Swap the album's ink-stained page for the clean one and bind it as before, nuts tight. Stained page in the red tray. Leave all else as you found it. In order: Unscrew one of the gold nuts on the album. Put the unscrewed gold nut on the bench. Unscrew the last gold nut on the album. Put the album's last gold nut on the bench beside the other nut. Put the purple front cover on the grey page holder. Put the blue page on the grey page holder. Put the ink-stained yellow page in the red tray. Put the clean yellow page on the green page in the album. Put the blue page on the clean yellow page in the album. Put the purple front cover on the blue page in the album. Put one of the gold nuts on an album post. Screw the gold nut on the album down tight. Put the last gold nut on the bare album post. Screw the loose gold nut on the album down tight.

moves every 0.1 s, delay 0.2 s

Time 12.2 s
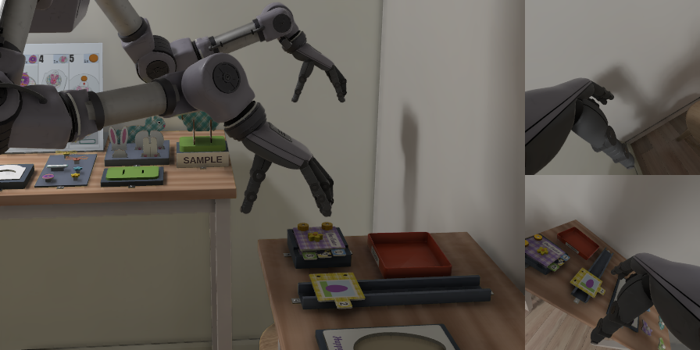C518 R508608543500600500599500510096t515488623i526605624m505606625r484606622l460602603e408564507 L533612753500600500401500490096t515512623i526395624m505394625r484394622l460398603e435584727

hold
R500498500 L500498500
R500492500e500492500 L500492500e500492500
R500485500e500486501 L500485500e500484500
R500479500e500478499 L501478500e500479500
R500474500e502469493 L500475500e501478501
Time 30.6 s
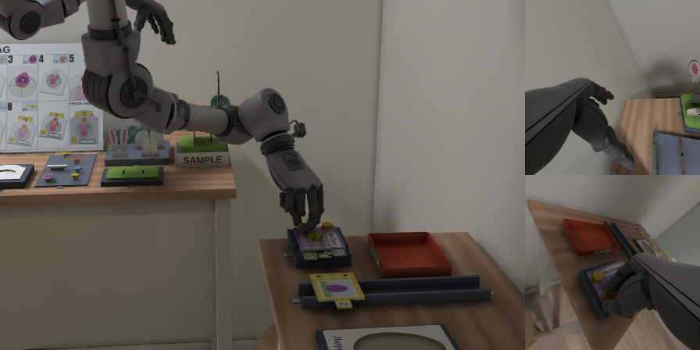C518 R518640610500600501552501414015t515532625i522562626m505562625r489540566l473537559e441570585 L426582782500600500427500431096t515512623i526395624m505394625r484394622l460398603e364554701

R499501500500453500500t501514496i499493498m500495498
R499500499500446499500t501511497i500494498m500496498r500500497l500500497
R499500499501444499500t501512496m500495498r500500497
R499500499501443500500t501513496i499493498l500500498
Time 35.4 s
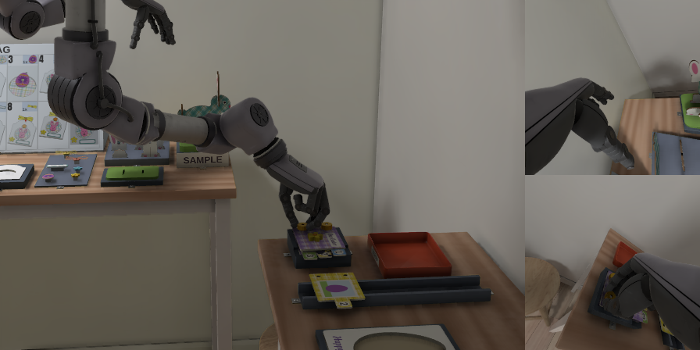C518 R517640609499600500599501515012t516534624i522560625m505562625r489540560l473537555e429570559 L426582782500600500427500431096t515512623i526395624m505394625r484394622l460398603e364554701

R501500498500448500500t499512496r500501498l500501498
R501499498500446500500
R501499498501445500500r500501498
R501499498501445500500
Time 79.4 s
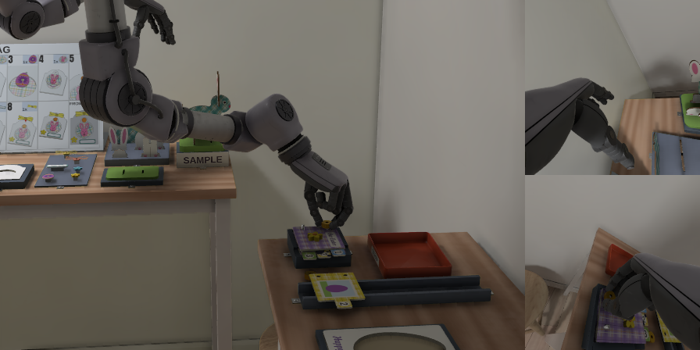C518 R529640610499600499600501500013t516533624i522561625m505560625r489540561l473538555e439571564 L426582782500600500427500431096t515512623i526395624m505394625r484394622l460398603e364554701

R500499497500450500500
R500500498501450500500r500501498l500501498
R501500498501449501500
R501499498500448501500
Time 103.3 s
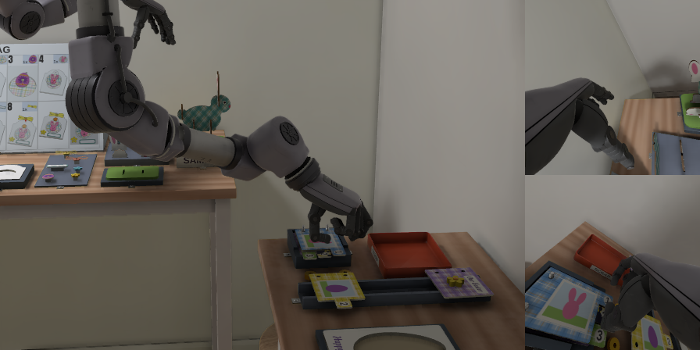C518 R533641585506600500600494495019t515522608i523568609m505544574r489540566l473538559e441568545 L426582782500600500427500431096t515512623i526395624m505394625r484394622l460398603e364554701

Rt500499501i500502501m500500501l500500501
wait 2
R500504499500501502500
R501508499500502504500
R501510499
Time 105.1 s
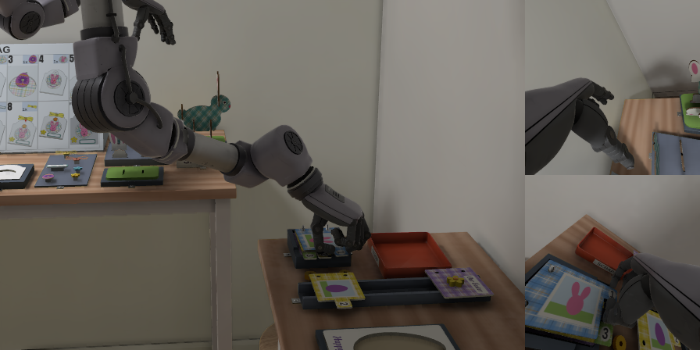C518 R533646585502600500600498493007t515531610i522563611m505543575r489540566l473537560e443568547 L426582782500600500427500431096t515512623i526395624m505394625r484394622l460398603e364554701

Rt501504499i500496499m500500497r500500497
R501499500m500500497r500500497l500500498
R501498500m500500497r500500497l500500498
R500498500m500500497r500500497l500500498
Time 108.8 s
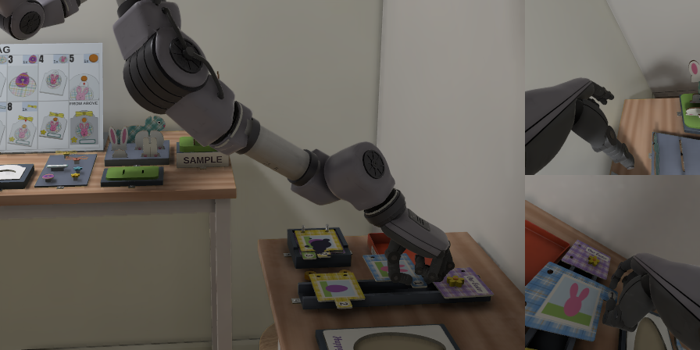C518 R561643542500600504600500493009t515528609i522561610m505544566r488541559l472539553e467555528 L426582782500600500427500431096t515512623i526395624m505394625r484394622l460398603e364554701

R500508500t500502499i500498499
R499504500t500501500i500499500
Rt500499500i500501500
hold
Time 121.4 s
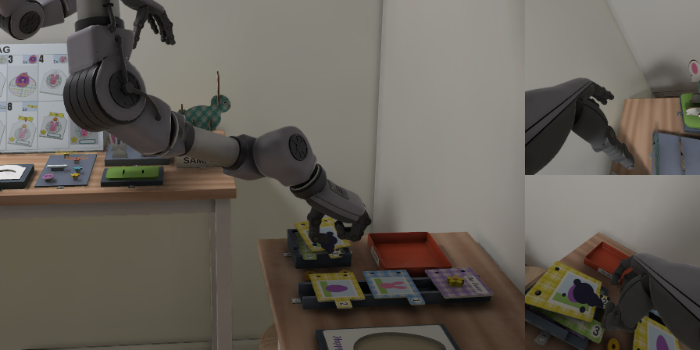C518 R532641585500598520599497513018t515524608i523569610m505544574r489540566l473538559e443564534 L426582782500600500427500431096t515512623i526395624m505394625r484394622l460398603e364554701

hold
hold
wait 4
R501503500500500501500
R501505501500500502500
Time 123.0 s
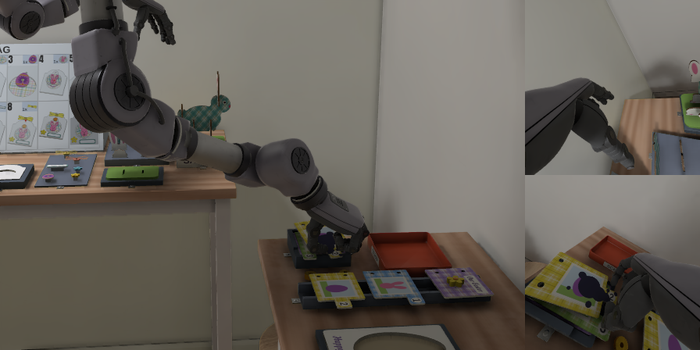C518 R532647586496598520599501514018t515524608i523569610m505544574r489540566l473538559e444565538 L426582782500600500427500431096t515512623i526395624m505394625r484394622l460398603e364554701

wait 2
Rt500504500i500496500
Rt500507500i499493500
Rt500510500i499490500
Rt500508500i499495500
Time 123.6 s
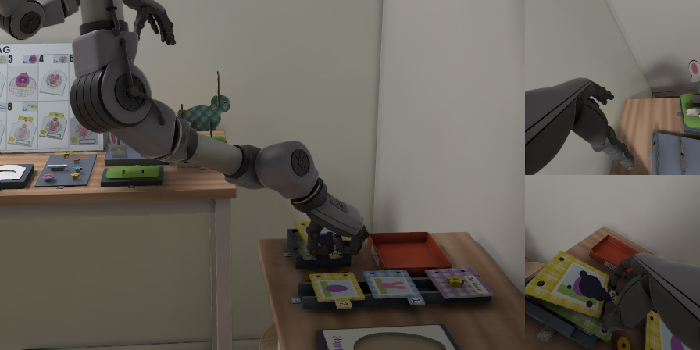C518 R532647586496598520599501514015t515526608i523567610m505544574r489540566l473538559e444565538 L426582782500600500427500431096t515512623i526395624m505394625r484394622l460398603e364554701

Rt500499500i500499500
Rt501498498i500497498m500500499r500500499l500500499
Rm500500497r500500497l500500498
Rt501502498i500495498l500500497
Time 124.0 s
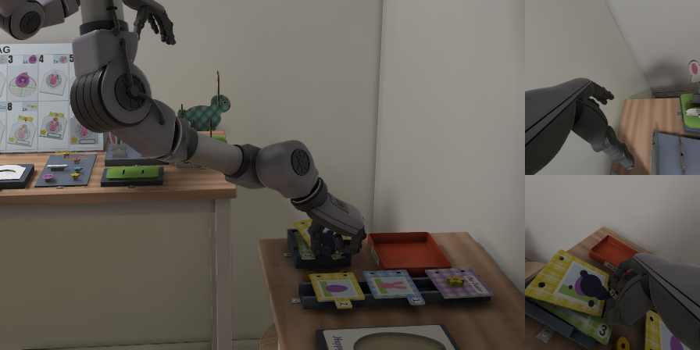C518 R532647586496598520599501514009t515529609i522562610m505544574r489540566l473538559e444565538 L426582782500600500427500431096t515512623i526395624m505394625r484394622l460398603e364554701

Ri500497499m500500497r500500497
Rm500500497r500501497l500500498
Rt500503499m500500497l500501498
R500499500m500500497
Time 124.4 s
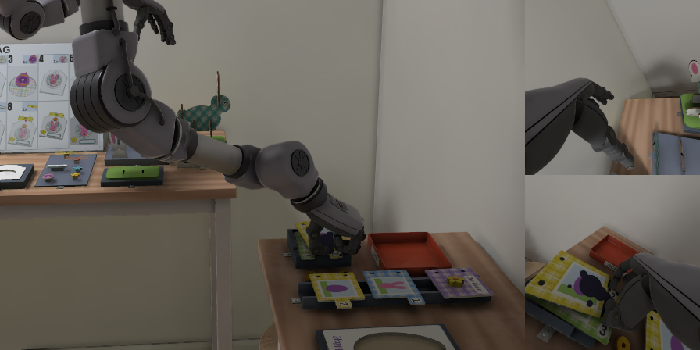C518 R532647586496598520599501514010t516527608i522561609m505544571r489540562l473538556e444565538 L426582782500600500427500431096t515512623i526395624m505394625r484394622l460398603e364554701

R500496500
R500492500497501500500
R500488499493504500500
R501486499491506500500
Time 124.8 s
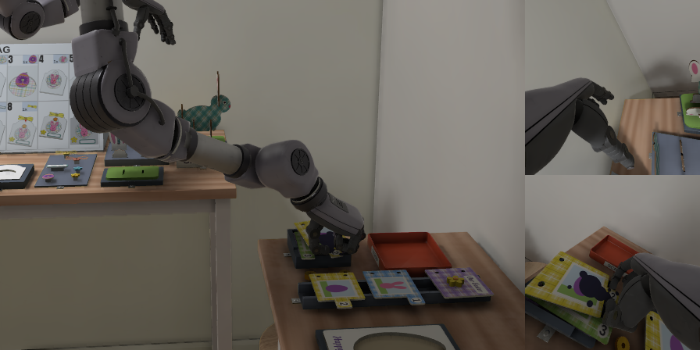C518 R532646586496598519599501514010t515528608i522561609m505544567r488541560l473538555e444565538 L426582782500600500427500431096t515512623i526395624m505394625r484394622l460398603e364554701

R501487499491506499500
R500491499494504499500
R500496499497502500500
hold
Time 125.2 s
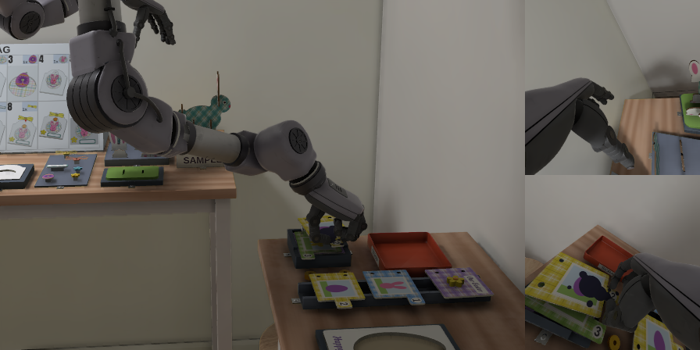C518 R532641585498600507600501506010t515528608i522561609m505544567r488541560l473538555e442566539 L426582782500600500427500431096t515512623i526395624m505394625r484394622l460398603e364554701

hold
hold
R504497500
R512495500500501500500
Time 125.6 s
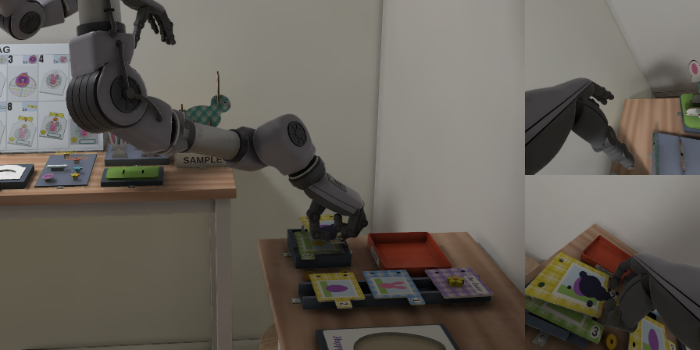C518 R532640585498600506600502505010t515528608i522561609m505544567r488541560l473538555e443566539 L426582782500600500427500431096t515512623i526395624m505394625r484394622l460398603e364554701

R527496498499504499500
R540499497499506499500
R550499496499506499500
R553500496499507499500
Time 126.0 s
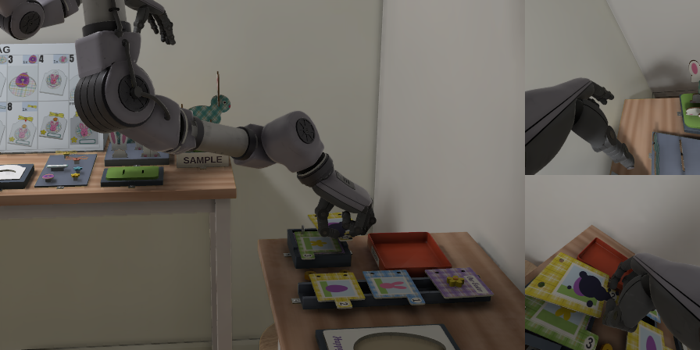C518 R540639584499600505600501501010t515528608i522561609m505544567r488541560l473538554e451566543 L426582782500600500427500431096t515512623i526395624m505394625r484394622l460398603e364554701

R547503496499506499500
R539506498498505499500
R522511498
R509513500499502500500
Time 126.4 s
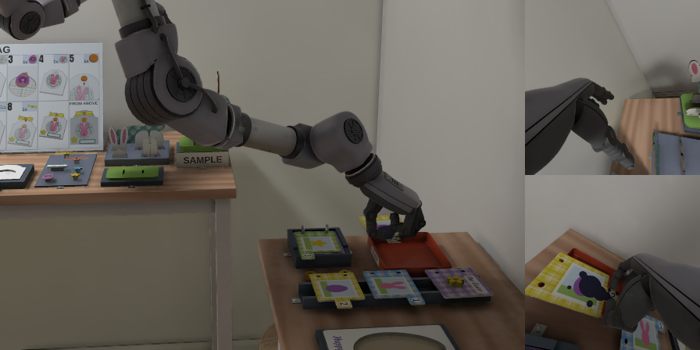C518 R561640583500600504600500492010t515528608i522561609m505544567r488541560l473538554e467564553 L426582782500600500427500431096t515512623i526395624m505394625r484394622l460398603e364554701

R501510500500501500500
hold
hold
hold
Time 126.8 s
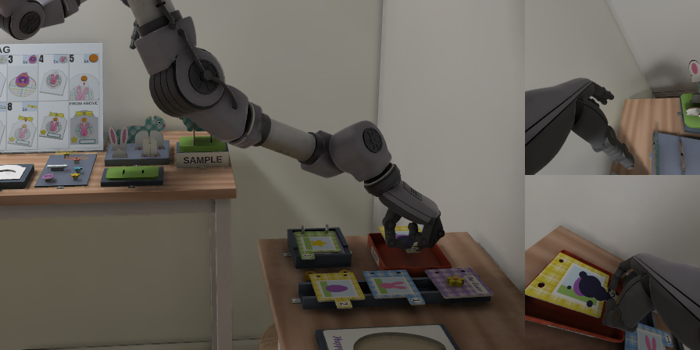C518 R565644583500600504599500490010t515528608i522561609m505544567r488541560l473538554e470564558 L426582782500600500427500431096t515512623i526395624m505394625r484394622l460398603e364554701

R500506499
R500512499501500500500
R499516500
R499516500
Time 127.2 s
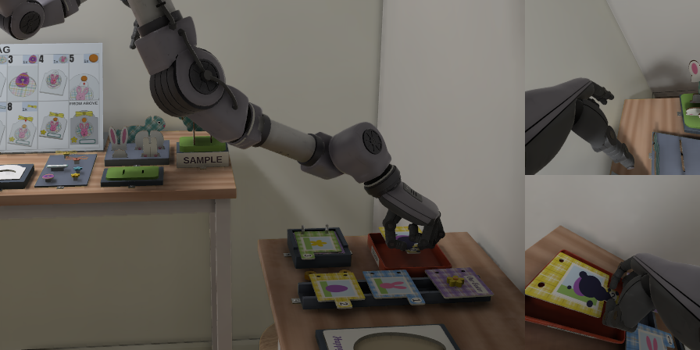C518 R566646582500600504599500490010t515528608i522561609m505544567r488541560l473538554e471564559 L426582782500600500427500431096t515512623i526395624m505394625r484394622l460398603e364554701

R500513500
R500509501i500498500
Rt500501500i500499500
Rt500499500i500501500
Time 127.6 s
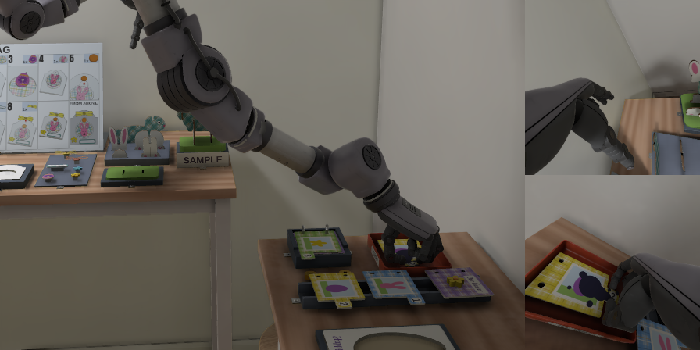C518 R565652582500600504599500490010t515528608i522561609m505544567r488541560l473538554e473563564 L426582782500600500427500431096t515512623i526395624m505394625r484394622l460398603e364554701

R500500499
Rt500498500i500502500
Rt500496500i500506500m500500503r500499503l500499502
Ri501507500m500500505r500499504l500499504
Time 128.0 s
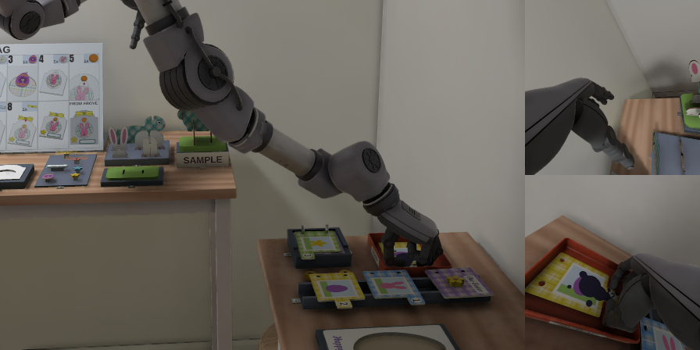C518 R565652582500600504599500490011t515527608i522561610m505544567r488541560l473538554e473563564 L426582782500600500427500431096t515512623i526395624m505394625r484394622l460398603e364554701

Rt500499500m500500505r500499504
Rm500500504r500500503l500500503
hold
hold
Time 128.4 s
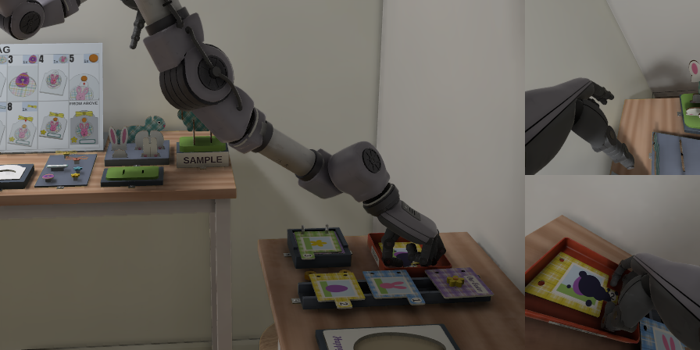C518 R565652582500600504599500490017t515524608i523568610m505544572r489540564l473537558e473563564 L426582782500600500427500431096t515512623i526395624m505394625r484394622l460398603e364554701

R501495500m500500501
R501488500
R500479500
R499474500
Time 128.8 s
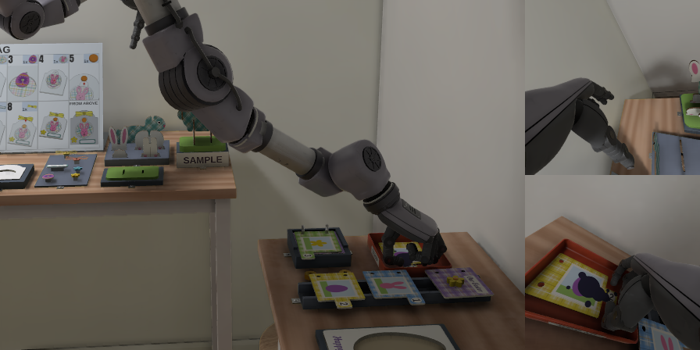C518 R566650582500600504599500490017t515524608i523569610m505544574r489540566l473538559e472563562 L426582782500600500427500431096t515512623i526395624m505394625r484394622l460398603e364554701

R500471500
R499471498
R494475493500500500500
R487480484499499499500
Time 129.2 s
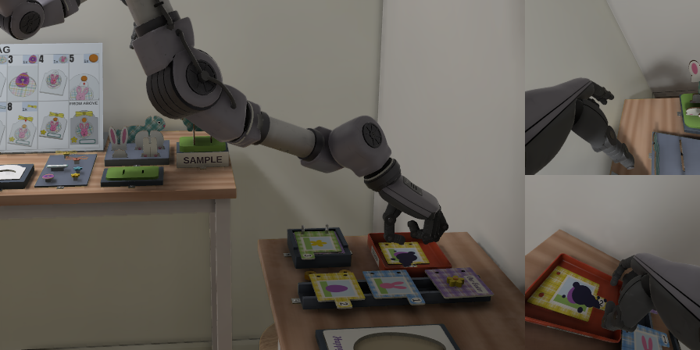C518 R565638582501600504599500490017t515524608i523569610m505544574r489540566l473538559e469563553 L426582782500600500427500431096t515512623i526395624m505394625r484394622l460398603e364554701

R478489473
R472497464499499499500
R468500460499499499500
R469500461499499499500
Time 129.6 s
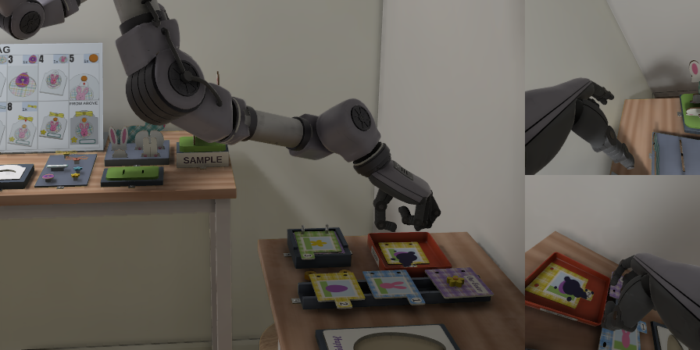C518 R557632571502600503600498491017t515524608i523569610m505544574r489540566l473538559e461561536 L426582782500600500427500431096t515512623i526395624m505394625r484394622l460398603e364554701

R468500460499499499500
R469501461499499498500
R469501461499499498500
R469501462499499499500
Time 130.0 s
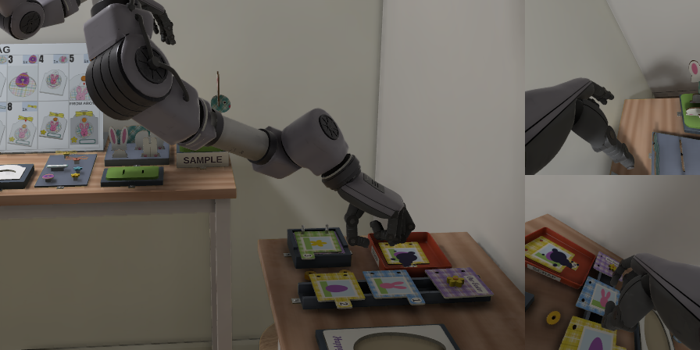C518 R543632554505600501600495492017t515524608i523569610m505544574r489540566l473538559e452552517 L426582781500600500427500431096t515512623i526395624m505394625r484394622l460398603e364554701

R474506467
R482512477500499500500
R490519488
R496523495499500500500
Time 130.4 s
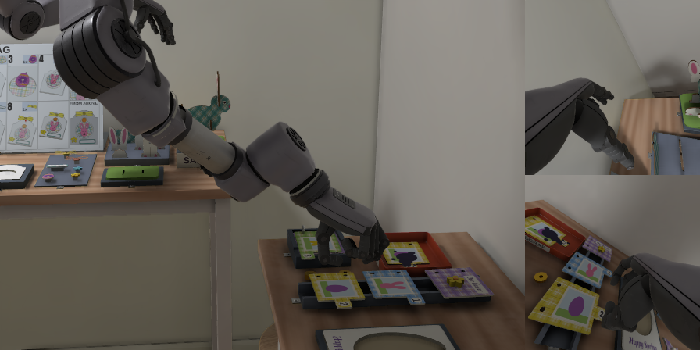C518 R533635541506600500600494494017t515524608i523569610m505544574r489540566l473538559e447544507 L426582782500600500427500431096t515512623i526395624m505394625r484394622l460398603e364554701

R500520500
R500515500
R500508499
hold
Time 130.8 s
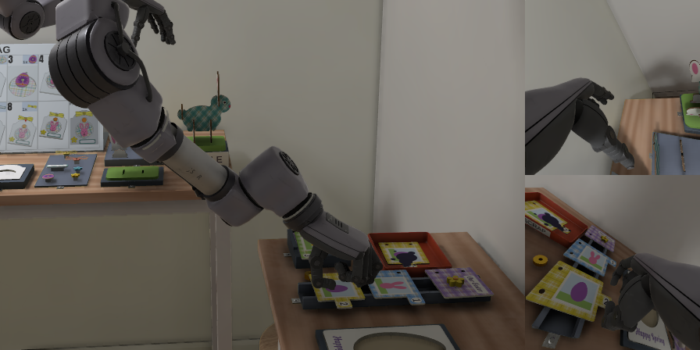C518 R532643539506600499600494494017t515524608i523569610m505544574r489540566l473538559e445549512 L426582782500600500427500431096t515512623i526395624m505394625r484394622l460398603e364554701

hold
hold
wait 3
R500505500
R500510499
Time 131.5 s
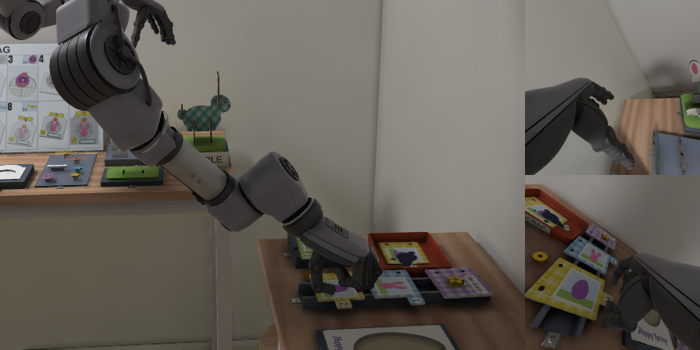C518 R532644539506600499600494494017t515524608i523569610m505544574r489540566l473538559e445550513 L426582782500600500427500431096t515512623i526395624m505394625r484394622l460398603e364554701

R500511500
R500510500501500499500
R500506500
R499503499500500500500
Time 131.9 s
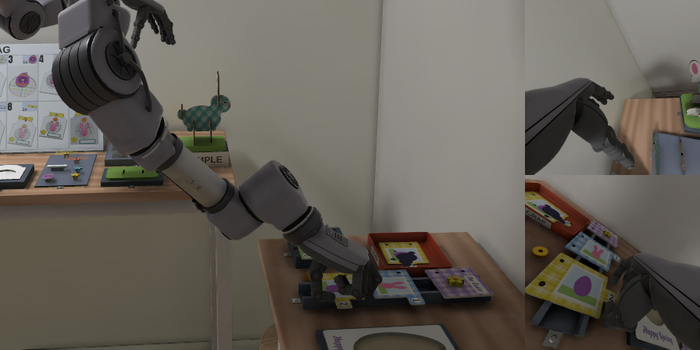C518 R532648539506600500600494494017t515524608i523569610m505544574r489540566l473538559e445552516 L426582782500600500427500431096t515512623i526395624m505394625r484394622l460398603e364554701

hold
Rt500501500i500498500
Rt500505500i499495500
Rt500508500i499492500
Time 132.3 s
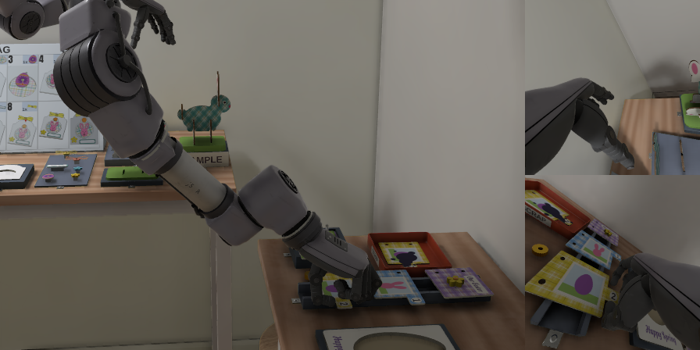C518 R532649539506600500600494494016t515525608i523568610m505544574r489540566l473538559e445553516 L426582782500600500427500431096t515512623i526395624m505394625r484394622l460398603e364554701

Rt500510500i499495500
Rt500507500i499495500
Rt501496499i500498498
Rt501496498i500496497m500500497r500500498l500500498
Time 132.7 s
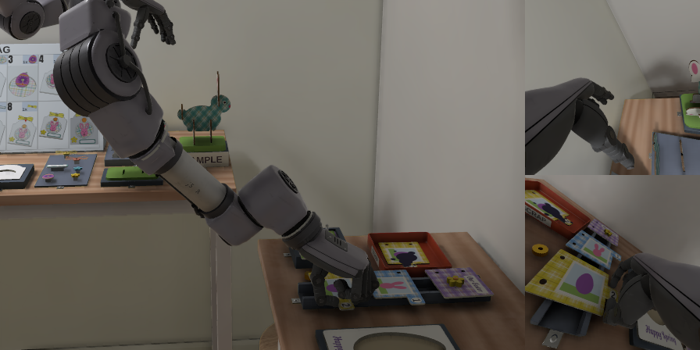C518 R532649539506600500600494494007t515531609i522564611m505544574r489540566l473538559e445553516 L426582782500600500427500431096t515512623i526395624m505394625r484394622l460398603e364554701

Rt501499498i500494497r500500497
Ri500496499m500500497l500500497
Ri500497500m500500497r500500497
Rm500500497r500501498l500501498
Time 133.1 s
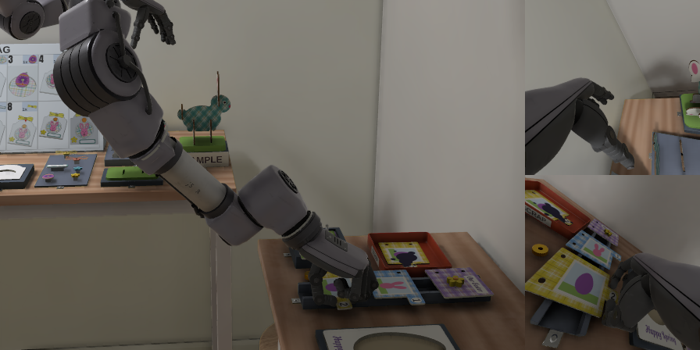C518 R532649539506600500600494494010t516527608i522560609m505544571r489540563l473538557e445553516 L426582782500600500427500431096t515512623i526395624m505394625r484394622l460398603e364554701

R500499500
R500496501
R500492500
R501486500
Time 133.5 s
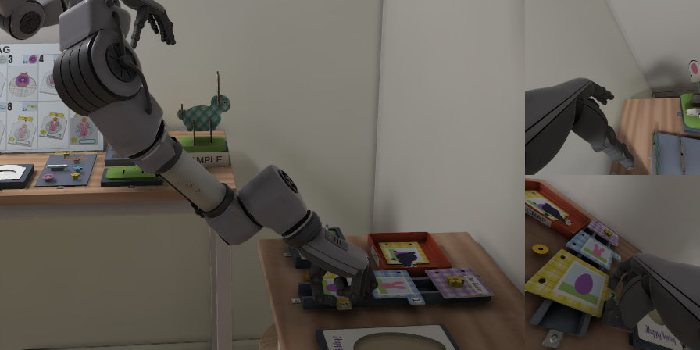C518 R532648539506600500600494494010t516528608i522561610m505544569r488541561l473539555e445552516 L426582782500600500427500431096t515512623i526395624m505394625r484394622l460398603e364554701

R501481502
R499481510
R497486522499500501500
R496493536
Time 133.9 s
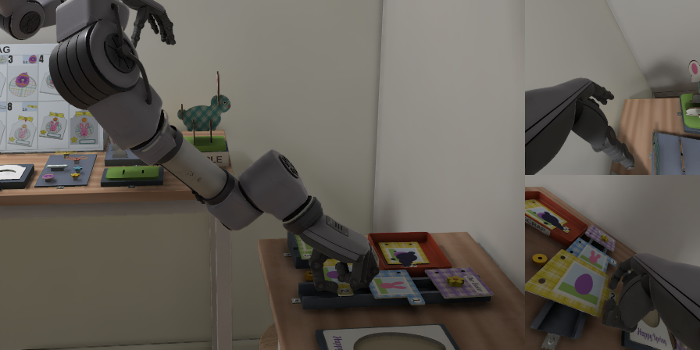C518 R532641541506600500600494494010t516528608i522561610m505544569r488541561l473539555e445548511 L426582781500600500427500431096t515512623i526395624m505394625r484394622l460398603e364554701

R496498547498500502500
R495502552498501502500
R495502551498501502500
R495502547498500501500
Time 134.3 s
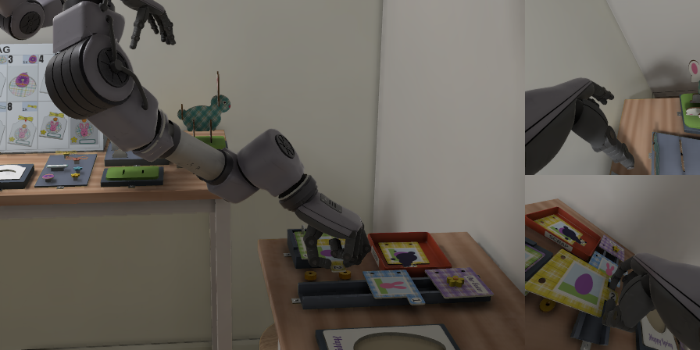C518 R529639559504600497600496494010t516528608i522561610m505544569r488541561l473539555e441557522 L426582782500600500427500431096t515512623i526395624m505394625r484394622l460398603e364554701

R496501541498500501500
R497501529
R499501518
R500501507
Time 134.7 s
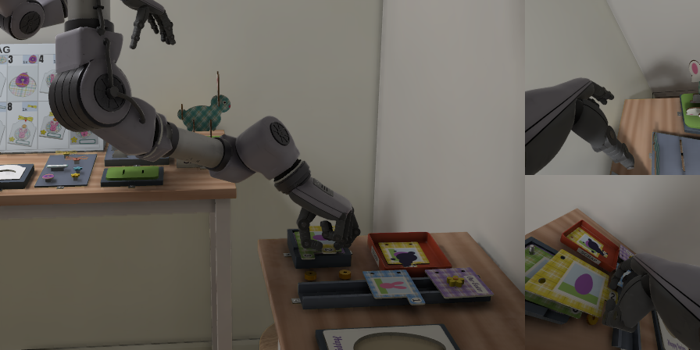C518 R527640576503600495600497493010t516528608i522561610m505544569r488541561l473539555e437565538 L426582782500600500427500431096t515512623i526395624m505394625r484394622l460398603e364554701

hold
hold
hold
hold
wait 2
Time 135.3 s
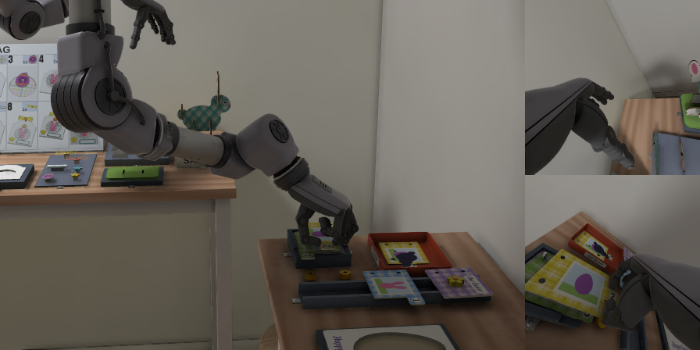C518 R527640578503600495600497493010t516528608i522561610m505544569r488541561l473539555e437566540 L426582782500600500427500431096t515512623i526395624m505394625r484394622l460398603e364554701

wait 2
R499500506499500499500
R498500512498500498500
R498500516498499498500
R499500514498499498500
R499501508
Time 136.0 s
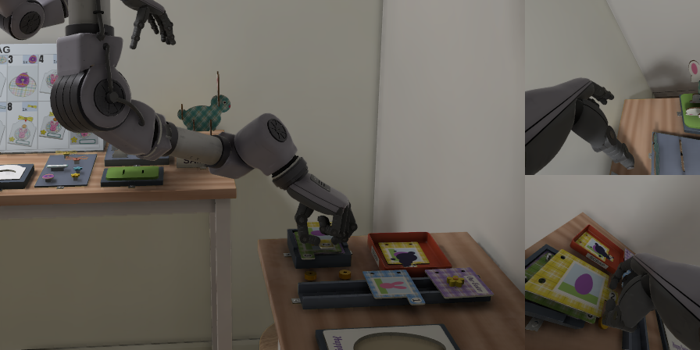C518 R527640581504600493600495493010t516528608i522561610m505544569r488541561l473539555e436567544 L426582782500600500427500431096t515512623i526395624m505394625r484394622l460398603e364554701

R499503503
R500504500
R500504499
R500505500501500500500
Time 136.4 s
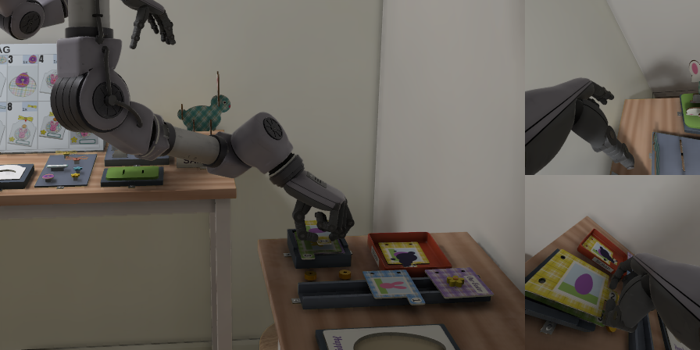C518 R527641584506599491600494494010t516528608i522561610m505544569r488541561l473539555e435568546 L426582782500600500427500431096t515512623i526395624m505394625r484394622l460398603e364554701

R500506500
R500507499501500500500
R500507499502500500500
R500507499
